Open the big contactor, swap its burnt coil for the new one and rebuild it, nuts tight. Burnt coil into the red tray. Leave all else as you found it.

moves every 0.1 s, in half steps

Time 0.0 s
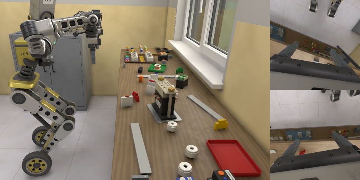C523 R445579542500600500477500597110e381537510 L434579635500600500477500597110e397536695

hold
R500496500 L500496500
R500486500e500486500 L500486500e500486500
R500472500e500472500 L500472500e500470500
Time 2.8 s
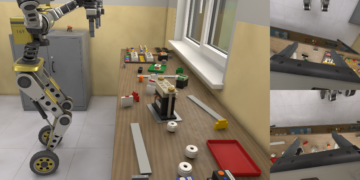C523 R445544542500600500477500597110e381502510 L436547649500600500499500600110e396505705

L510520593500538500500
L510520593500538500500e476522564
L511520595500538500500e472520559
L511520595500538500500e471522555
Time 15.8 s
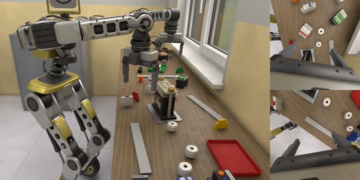C523 R509570435500600500583500444110e437525416 L547570542500600500600500492110e511525600

R501500502 B500500567
R501500502 B500500571
L501500502 B500500569
B500500563
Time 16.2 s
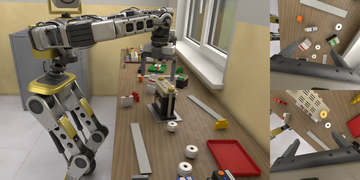C523 R527570459500600500592500461110e460525425 L542570570500600500599500513110e495525620

B500500553
L499500498 B500500540
R499500498 B500500524
L501500496
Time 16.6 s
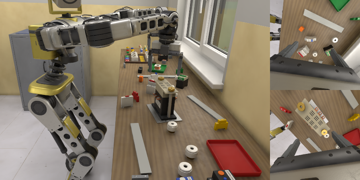C523 R534570472500600500596500471110e473525433 L538570584500600500597500523110e483525630

R499500496
hold
L500500500
hold
hold
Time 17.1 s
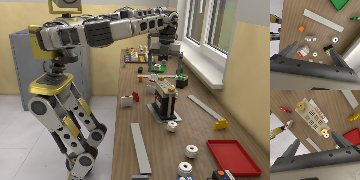C523 R533570471500600500596500471110e473525432 L538570583500600500597500523110e484525630

R520490490500510500466
R542482479500518500460
R555480475500522500460
R554488473500522500471
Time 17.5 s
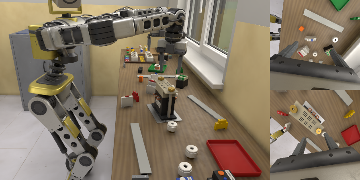C523 R540567467499600500592501461062e476524437 L538570583500600500597500523110e484525630

R542506479499522498500
R527524487499522498500
R513522494
hold
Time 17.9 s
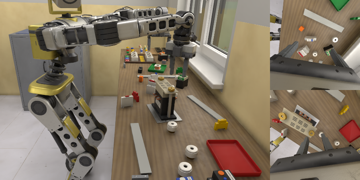C523 R547570464500600500586500449042e479526442 L538570583500600500597500523110e484525630

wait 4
R500500500
hold
hold
R482514503
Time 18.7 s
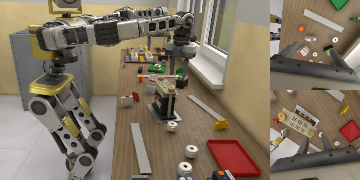C523 R547570464500600500586500449042e479526441 L538570583500600500597500523110e484525630

R468532506
R472556505
R488572502501502502500e493528483
R496566501e498520494
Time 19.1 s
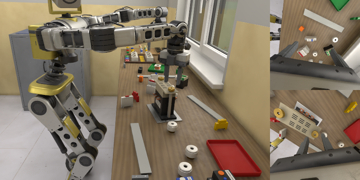C523 R542581465500600500586500448042e476530436 L538570583500600500597500523110e484525630

R500548500e499514498
R500524500e499512498
hold
hold
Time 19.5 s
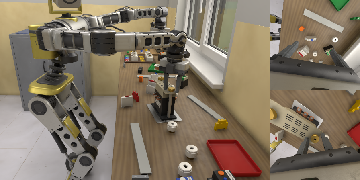C523 R542587465500600500585500448042e476533435 L538570583500600500597500523110e484525630

R500498500500500500460
R500498500500500500460
R500500500500500500472
hold
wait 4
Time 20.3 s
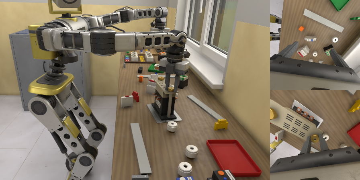C523 R542587465500600500585500448027e476533435 L538570583500600500597500523110e484525630

R500500500500456500500
R500498500500412500500
R500498500500394500500
R500498500500394500500e497498499
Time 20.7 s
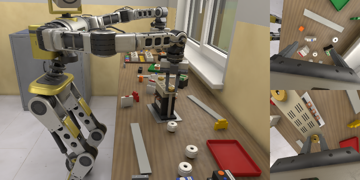C523 R542587465500600500600500495027e476534435 L538570583500600500597500523110e484525630

R500498500500392500500
R500498500500392500500
R500498500500394500500
R500498500500394500500e497500499
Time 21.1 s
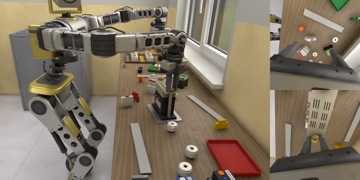C523 R542587465500600500574501567027e476534435 L538570583500600500597500523110e484524630

R500498500500392500500
R500498500500392500500
R500498500500392500500e497496499
R500498500500394500500
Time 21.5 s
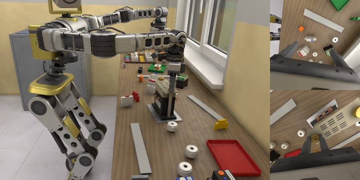C523 R542587465500600500505500600027e476534435 L538570583500600500597500523110e484525630

R500498500500394500500
R500498500500392500500
R500498500500392500500e500496500
R500498500500394500500
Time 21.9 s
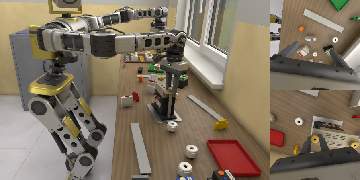C523 R542587465500600500433500575027e476534435 L538570583500600500597500523110e484525630

R500498500500394500500
R500498500500392500500
R500498500500392500500
R500498500500394500500e500496500
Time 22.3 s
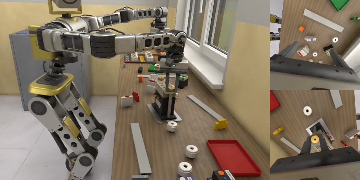C523 R542587465500600500400500506027e476535435 L538570583500600500597500523110e484525630

R500498500500394500500
R500498500500392500500
R500498500500392500500
R500498500500394500500e500498500
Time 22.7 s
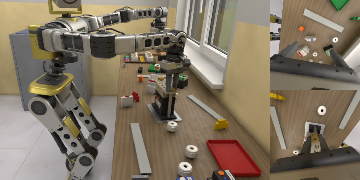C523 R542587465500600500425500434027e476535435 L538570583500600500597500523110e484525630

R500498500500394500500
R500498500500392500500
R500498500500392500500
R500498500500400500510e503494503
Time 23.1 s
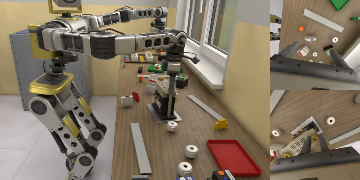C523 R542587465500600500493500400027e476535435 L538570583500600500597500523110e484524630

R500498500500436500509
hold
R500500500500496500500
hold
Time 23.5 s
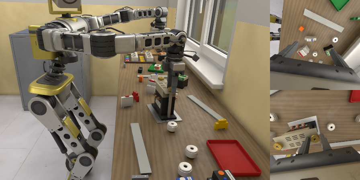C523 R542587465500600500521500402036e476534435 L538570583500600500597500523110e484525630

hold
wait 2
R500500500500546500500
R500500500500592500500
R500500500500612500500
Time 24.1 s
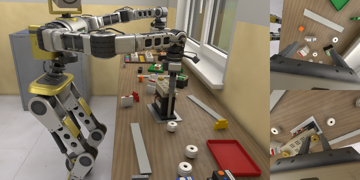C523 R542587465500600500479500402036e476535435 L538570583500600500597500523110e484525630

R500500500500614500500e500496500
R500500500500614500500
R500500500500614500500
R500502500500614500500e497498499
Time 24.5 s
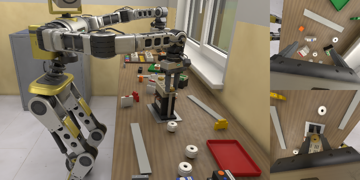C523 R542587465500600500414500450036e476535435 L538570583500600500597500523110e484525630

R500500500500614500500
R500500500500614500500
R500500500501614502500e498500501
R500500500501614502500
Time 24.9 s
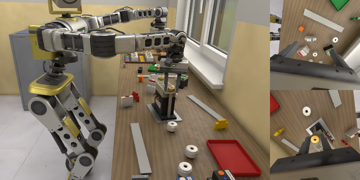C523 R542587465500600500405500530036e476535435 L538570583500600500597500523110e484525630

R500500500500614500500
R500500500500614500500e500496500
R500500500500614500500
R500500500500614500500
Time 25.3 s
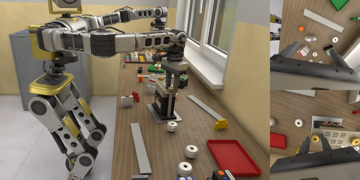C523 R542587465500600500458500591036e476534435 L538570583500600500597500523110e484525630

R500502500500614500500e497496499
R500500500500614500500
R500498500500614500500
R500500500500614500500
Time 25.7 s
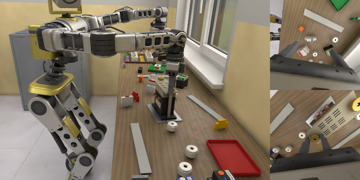C523 R542587465500600500539500592036e476534435 L538570583500600500597500523110e484525630

R499502498500614500500e503496501
R500502500500614500500
R500500500500614500500
R500500500500614500500
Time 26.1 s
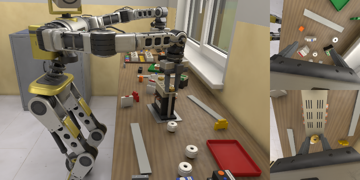C523 R542587465500600500594500533036e476534435 L538570583500600500597500523110e484525630

R500500500500614500500e497496499
R500500500500614500500
R500500500500606500500
R500500500500568500500
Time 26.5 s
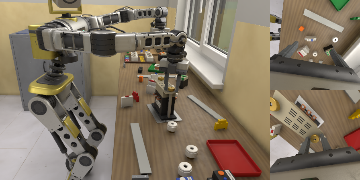C523 R542587465500600500591500458036e476533435 L538570583500600500597500523110e484525630

hold
R498500501500504500500
R500500500500500500464
R500500500
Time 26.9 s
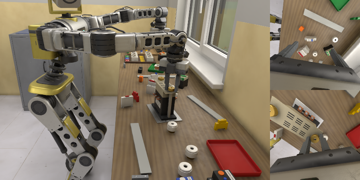C523 R542587465500600500588500453025e476533435 L538570583500600500597500523110e484525630

hold
hold
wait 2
R500500500500454500500e497494499
R500500500500408500500
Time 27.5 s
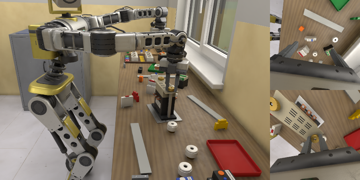C523 R542587465500600500597500474025e476533435 L538570583500600500597500523110e484524630

R500500500500388500500
R500500500500386500500
R500500500500386500500e497498499
R500500500500386500500
